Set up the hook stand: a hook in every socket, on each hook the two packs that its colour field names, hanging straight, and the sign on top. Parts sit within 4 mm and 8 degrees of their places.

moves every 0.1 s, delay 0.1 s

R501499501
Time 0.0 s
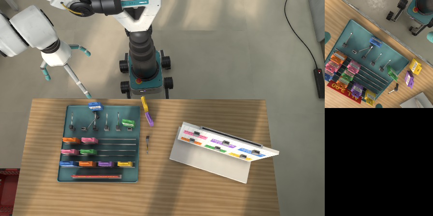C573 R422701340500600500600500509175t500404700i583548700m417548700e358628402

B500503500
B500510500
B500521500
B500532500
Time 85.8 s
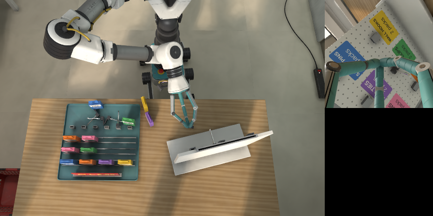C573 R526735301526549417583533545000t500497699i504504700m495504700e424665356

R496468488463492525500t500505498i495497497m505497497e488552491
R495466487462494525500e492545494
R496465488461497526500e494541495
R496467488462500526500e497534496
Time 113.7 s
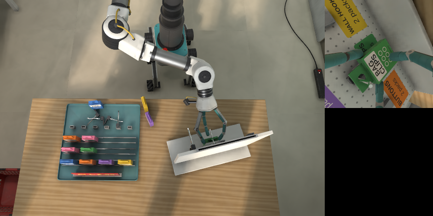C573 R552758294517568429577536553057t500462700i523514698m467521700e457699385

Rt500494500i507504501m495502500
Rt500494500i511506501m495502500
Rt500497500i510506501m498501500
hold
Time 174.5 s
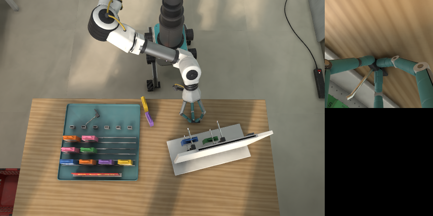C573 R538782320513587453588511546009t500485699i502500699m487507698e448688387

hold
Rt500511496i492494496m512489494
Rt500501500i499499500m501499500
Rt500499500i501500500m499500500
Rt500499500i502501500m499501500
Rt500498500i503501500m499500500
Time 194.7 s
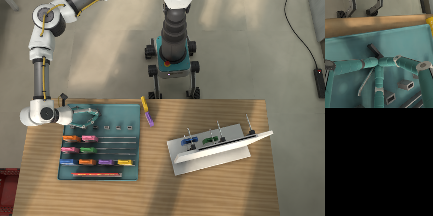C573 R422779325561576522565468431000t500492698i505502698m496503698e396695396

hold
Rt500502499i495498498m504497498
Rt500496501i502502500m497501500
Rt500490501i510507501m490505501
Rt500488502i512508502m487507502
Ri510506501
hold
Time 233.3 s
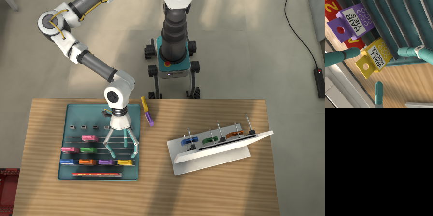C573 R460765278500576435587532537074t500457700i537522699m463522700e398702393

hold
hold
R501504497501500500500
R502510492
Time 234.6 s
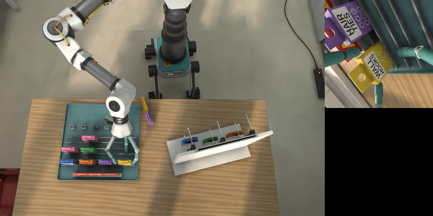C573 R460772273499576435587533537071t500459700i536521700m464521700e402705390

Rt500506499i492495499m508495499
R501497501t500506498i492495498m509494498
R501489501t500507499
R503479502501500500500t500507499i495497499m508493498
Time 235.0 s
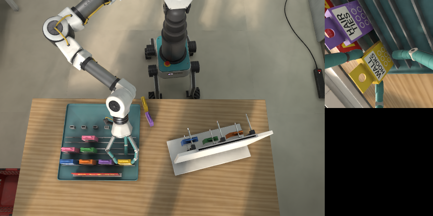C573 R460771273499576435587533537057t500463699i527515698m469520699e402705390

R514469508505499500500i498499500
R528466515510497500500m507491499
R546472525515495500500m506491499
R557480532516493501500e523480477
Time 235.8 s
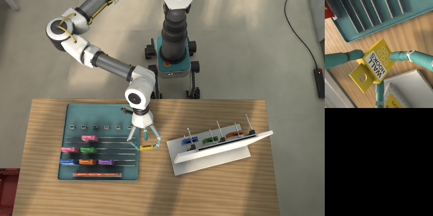C573 R487759289504588454582523552054t500464699i524514698m470520700e411695380

R565492544494493499500e515503489
R565493542489492498500e516507489
R561495535485492497500e515512490
R554496523484493496500e515515490
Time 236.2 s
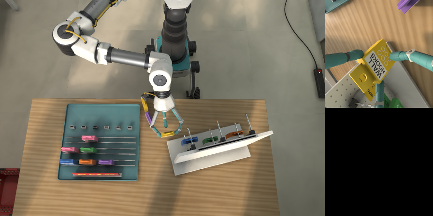C573 R509756302509585448578527557054t500464699i524514698m470520700e417695376

R539497505488495497500m506490498
R524498490493497498500
R511498487
hold
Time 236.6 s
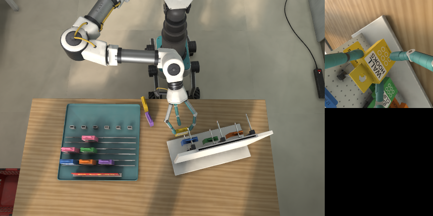C573 R521755303514577438575532557054t500464699i524514698m469519699e423698372

hold
hold
hold
R502500494
R503501487501501499500
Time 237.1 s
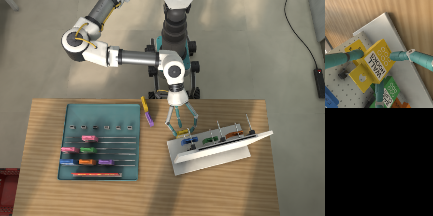C573 R522755301515577438575532557054t500464699i524514698m469519699e423699371

R505503481
R505504480
R507503479
R507502478
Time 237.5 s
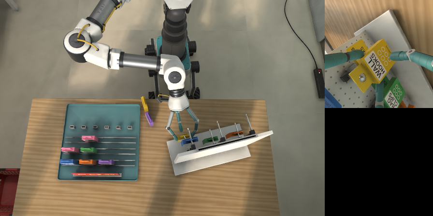C573 R523756296515577438576531557054t500464699i524514698m469519699e426699370

R506502478
R506503481499499500500
R503502488
R502500495
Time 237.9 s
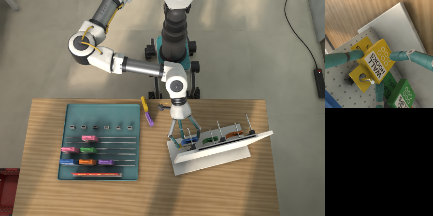C573 R525758288515577438576531557054t500464699i524514698m469519699e429700368

hold
hold
R501499501t500505500m504493499
Rt500502500m501498500
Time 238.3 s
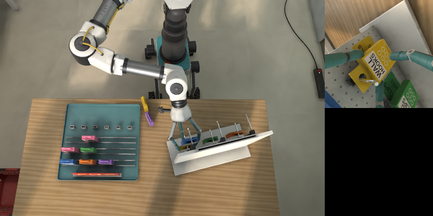C573 R525758287516577438576531558054t500464699i524514698m469519699e430700368

Rt500499500m499500500
Ri501501500m499501500
Rt500498500i502501500m499501500
Rt500498500i503502500m498501500
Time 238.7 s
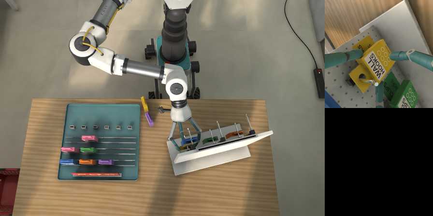C573 R525758287516577438576531558057t500462699i524514698m467520700e430700368

Rt500494500i507504501m495502500
Ri511506501
Rt500498500m497500500
hold
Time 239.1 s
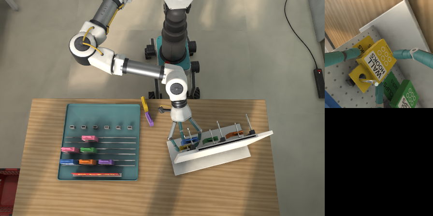C573 R525758287516577438576531558069t500457699i532518699m463522700e430700368

Ri502501500
hold
hold
R499499509
R496498519501500500500e490497505
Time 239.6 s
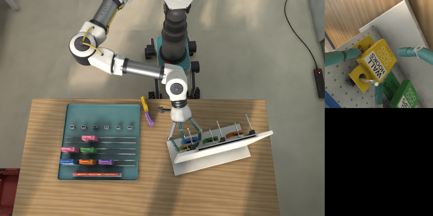C573 R525758287516577438576531557073t500457699i537521699m462522700e430700368

R489497535e481496510
R481493544502501501500
R464485539505503502500
R448475526508505502500
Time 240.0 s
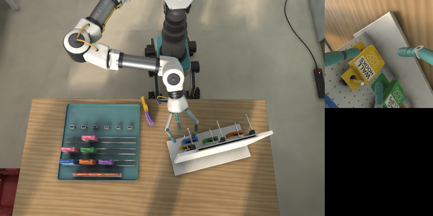C573 R519757300515578439576530557073t500457699i537521699m462522700e422698372

R434471512509507502500
R428473505508508502500
R425478499505508502500e459485536
R425484494503508501500
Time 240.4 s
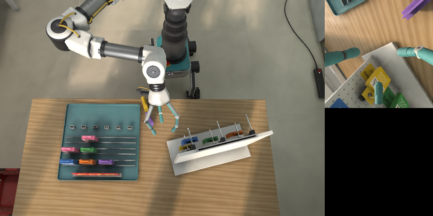C573 R498749303509583445580527554073t500457699i537521699m462522700e411694380

R424493489501508501500
R425502484499508501500
R427510479498507501500
R429515475496507501500
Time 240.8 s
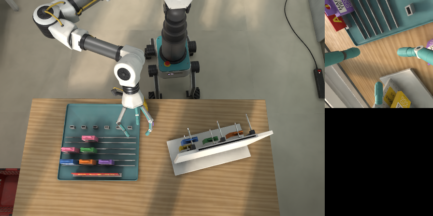C573 R472747299504584445584527547073t500457699i537521699m462522700e398692393

R431519470494505501500
R435524468493504500500e483511525
R444528467492502500500
R456530468493501500500
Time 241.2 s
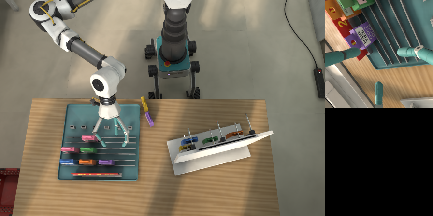C573 R449755288500580441587529540073t500457699i537521699m462522700e391696402

R473531473495500501500
R488528479
R497519488
hold
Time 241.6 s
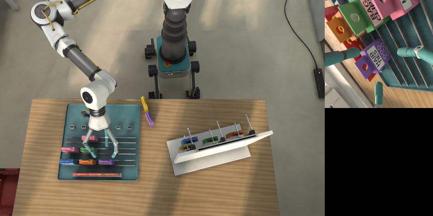C573 R439765279500577437587532539073t500457699i537521699m462522700e391700403

hold
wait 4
R502498501
hold
hold
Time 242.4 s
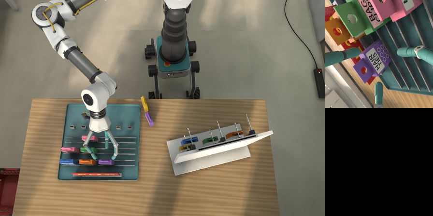C573 R439766278500577436587532538073t500457699i537521699m462522700e391701402

R502503496
R502509491499501500500
R502513488
R502513489
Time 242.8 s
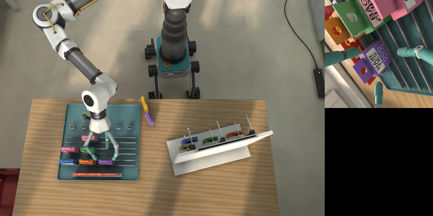C573 R439767277499577436587532538073t500457699i537521699m462522700e392701401

R501508493
hold
hold
hold
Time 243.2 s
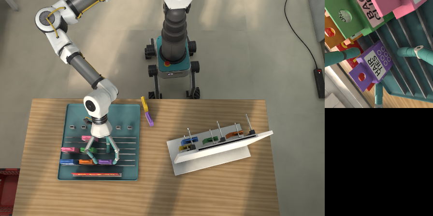C573 R439771273499577436587532537073t500457699i537521699m462522700e394703399

hold
Rt500505500i495497500m505497499
Rt500511500i491495500m510495499
Rt500504500i495497500m505497500
Rt500505499i493496499m507495499
R501494501
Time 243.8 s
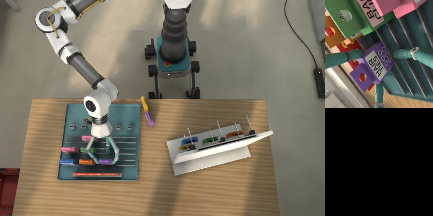C573 R439771273499577436587532537061t500463700i530517699m467520699e394703399

R501484501t500507499i494497499m509494498
R507472504500499500500t500507499i496498499m509493498
R520462509m507492499
R537460515500498500500i499499500m506491499e502486496
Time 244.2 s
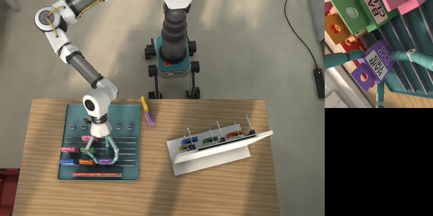C573 R440767273499577436587532538054t500464699i524514698m470520699e394702399

R553463521500497500500e506487491
R563469525501496500500e509489487
R567472527501495500500e512491484
R568472528501495500500e515491481
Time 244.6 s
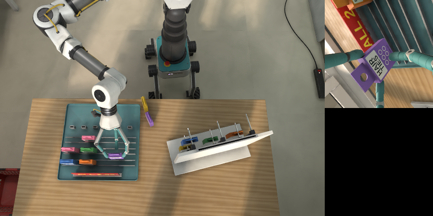C573 R458754280502577436586532541053t500464699i523513698m470520699e397697395

R568472528500495500500m505490498e517491480
R568472528500496500500e521490477
R568473528500496500500e525488475
R568473528500496500500
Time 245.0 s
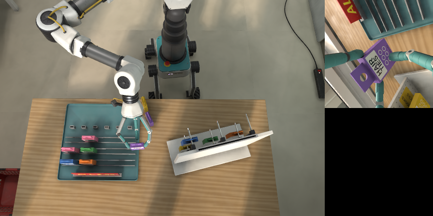C573 R478746288505577436583532545054t500464699i523513698m469519699e401694389

R569474528500495500500
R568473528500495500500
R568473527501495500500
R568473528501495500500e539483474
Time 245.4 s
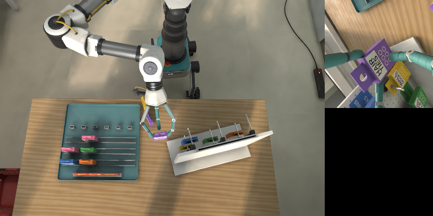C573 R501738297508577436581532549054t500464699i523513698m469519699e412690379

R569472528500495500500e543480475
R568473528500495500500e545480477
R568473528500496499500e548480479
R565474524500496499500e548481482
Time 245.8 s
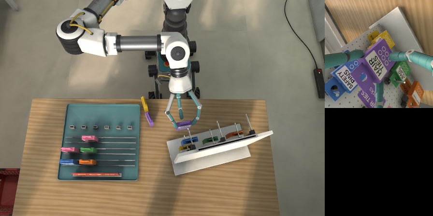C573 R524729306512577437578532554054t500464699i523513698m469519699e427683370

R560476518500496500500
R547482506500497500500
R531489492
R516495486
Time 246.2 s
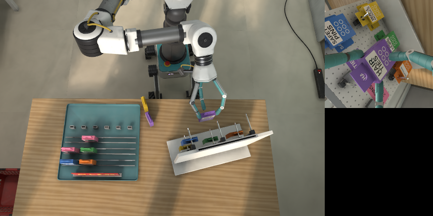C573 R545721312515577438576532557054t500464699i523513698m469519699e444677364

R506498489
R502499496499499500500
R501499500
R501499501499500500500
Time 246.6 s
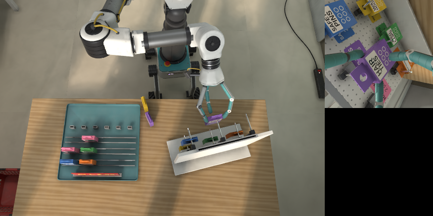C573 R549720308515577438575531558054t500464699i523513698m469519699e448677363

hold
hold
R502498495500500500500
R503499488501500500500
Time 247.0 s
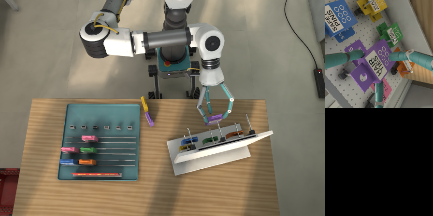C573 R549720308515577438575532557054t500464699i523513698m469519699e448677363

R505501482
R506503480
R507503479
R507502478
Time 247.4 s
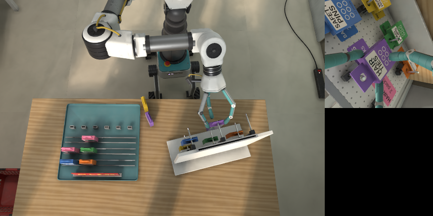C573 R550721301515577439575531558054t500464699i523513698m469519699e450678362

R507502479
R506502482
R504502489
hold
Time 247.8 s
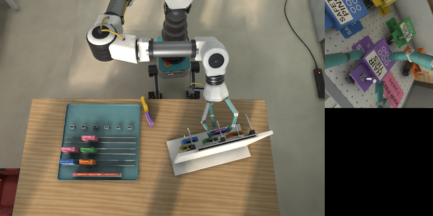C573 R552722294515577439575531558054t500464699i523513698m469519699e453679361

hold
R501499501
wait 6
Rt500503500m503495499
Rt500499500m500500501
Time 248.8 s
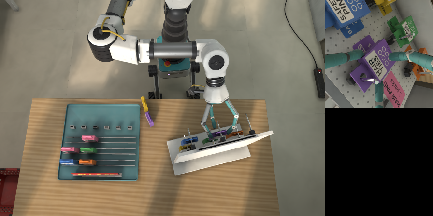C573 R552723293515577438575531558054t500464699i523513698m469519699e453680361

Ri501501500m499500500
Rt500499500i502501500m499501500
Rt500498500i503502500m498501499
Rt500497500i503502500m498501500
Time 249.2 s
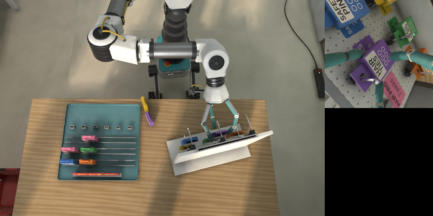C573 R552723293515577438575531558059t500461699i525514698m466521699e453680361

Rt500494500i510506501m495502500
Rt500496500i511506501m496501500
Rm498500500
Ri504502501
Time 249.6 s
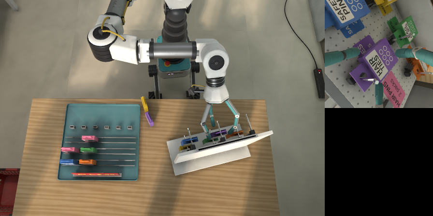C573 R552723293515577438575531558072t500456699i535520699m462522699e453679361

hold
hold
R499499509
R496500519
R490500534500501500500e484497504
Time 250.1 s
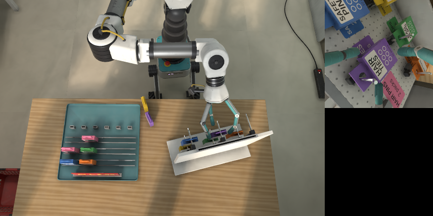C573 R552723294515577438575531558074t500456699i537521700m462522699e453680361

R481501543e473498507
R463505536500502500500e460502511
R444510521500502501500e447509516
R431515506500503501500e437513522
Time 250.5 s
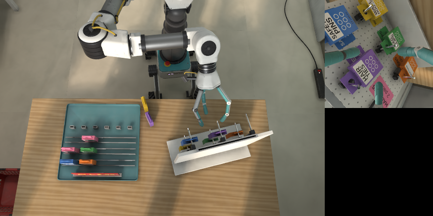C573 R544724306515577438576531557074t500456699i537521700m462522699e445679363

R426517498501503501500
R426517496501504500500
R426517495500504500500
R426517495500504500500
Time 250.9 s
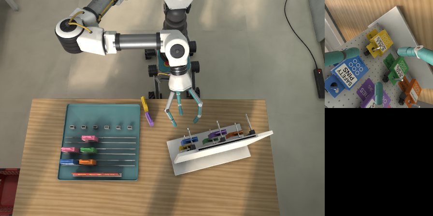C573 R518730306512577438578531554074t500456699i537521700m462522699e424684372

R426517494500504501500e445515542
R426516494500504501500e450513544
R426516494e453512547
R426517495500503501500e457513548
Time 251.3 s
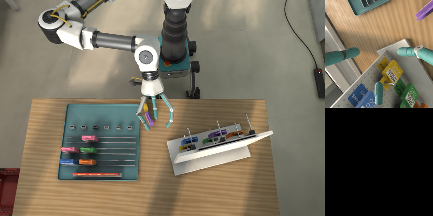C573 R493736304509577437581532550074t500456699i537521700m462522699e406689385

R426517495500504500500e460512550
R426516495500504500500
R426517495499504500500
R426517494499504501500
